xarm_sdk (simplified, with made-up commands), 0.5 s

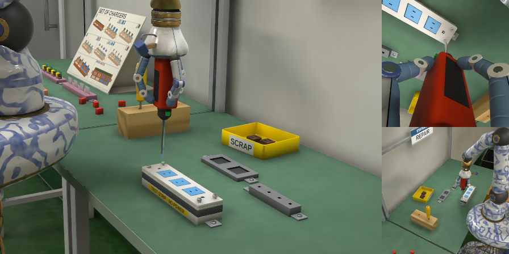R 249 -254 188, 0 1 -100, 41 91 1, 39, tips 0 -26 144, 22 15 145, -29 9 145. Base. Camera -674 -937 467, 80 53 -28, 56 -83 3
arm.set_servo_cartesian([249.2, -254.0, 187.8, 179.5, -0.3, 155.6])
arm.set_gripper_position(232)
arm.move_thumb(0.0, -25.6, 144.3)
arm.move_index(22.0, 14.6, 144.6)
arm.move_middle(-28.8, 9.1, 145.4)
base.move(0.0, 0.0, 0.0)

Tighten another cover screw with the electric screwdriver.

arm.set_servo_cartesian([249.4, -257.5, 178.4, 179.5, -0.3, 155.6])
arm.set_gripper_position(142)
arm.move_thumb(0.0, -1.2, 131.1)
arm.move_index(-12.0, -3.4, 121.7)
arm.move_middle(11.9, -6.2, 120.4)
